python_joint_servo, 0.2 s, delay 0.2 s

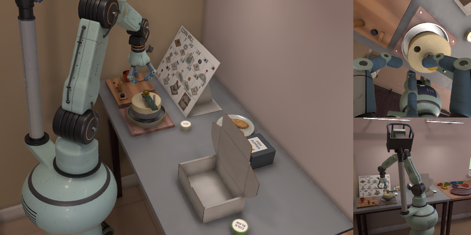R joints -28 16 105 -5 53 135, 402 212 183, 0 -1 -100, -24 -97 1, 40, tips 0 -28 133, 25 14 132, -24 14 133. Torso joints 292. Base. Camera -474 -962 1082, 55 58 -60, 74 -67 3
arm.servo_j([-0.492, 0.277, 1.834, -0.081, 0.932, 2.351])
arm.gripper.move(0.040)
arm.move_thumb(0.000, -0.028, 0.133)
arm.move_index(0.025, 0.014, 0.132)
arm.move_middle(-0.024, 0.014, 0.133)
torso.move(0.292)
base.move(0.000, 0.000, 0.000)

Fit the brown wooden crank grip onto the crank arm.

arm.servo_j([-0.557, 0.345, 1.776, -0.088, 0.917, 1.889])
arm.move_thumb(0.000, -0.028, 0.132)
arm.move_index(0.024, 0.014, 0.132)
arm.move_middle(-0.024, 0.015, 0.133)
